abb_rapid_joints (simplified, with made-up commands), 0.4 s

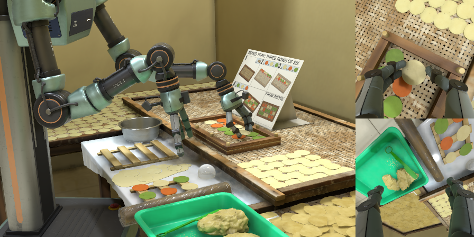R joints 3 6 117 6 -108 -87, 452 -260 228, 20 0 -98, 0 100 0, 126, tips 0 -75 146, 12 74 147, -12 74 147. L joints 21 2 68 14 -67 50, 618 216 109, 39 -18 -91, -58 -81 -9, 43, tips 0 30 145, 12 -26 146, -12 -33 147. Torso joints 497. Base. Camera 599 -1537 653, -12 96 -27, 99 11 -5
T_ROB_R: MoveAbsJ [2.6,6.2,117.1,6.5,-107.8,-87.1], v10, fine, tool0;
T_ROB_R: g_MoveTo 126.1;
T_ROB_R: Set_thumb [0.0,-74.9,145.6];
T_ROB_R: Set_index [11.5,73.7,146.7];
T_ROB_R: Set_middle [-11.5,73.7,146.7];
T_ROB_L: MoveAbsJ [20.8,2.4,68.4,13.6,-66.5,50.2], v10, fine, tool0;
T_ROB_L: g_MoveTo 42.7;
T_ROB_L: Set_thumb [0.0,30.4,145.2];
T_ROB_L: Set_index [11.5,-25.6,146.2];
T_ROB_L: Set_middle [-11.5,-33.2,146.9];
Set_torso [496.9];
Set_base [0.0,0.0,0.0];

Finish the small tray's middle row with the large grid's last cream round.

T_ROB_R: MoveAbsJ [2.6,6.3,117.2,6.6,-107.8,-87.0], v10, fine, tool0;
T_ROB_R: Set_middle [-11.5,73.6,146.8];
T_ROB_L: MoveAbsJ [23.4,2.0,61.2,13.4,-61.8,49.7], v80, fine, tool0;
T_ROB_L: g_MoveTo 28.3;
T_ROB_L: Set_thumb [0.0,24.9,144.3];
T_ROB_L: Set_index [11.5,-25.5,146.2];
T_ROB_L: Set_middle [-11.5,-25.7,145.7];
Set_base [0.0,-0.1,0.0];
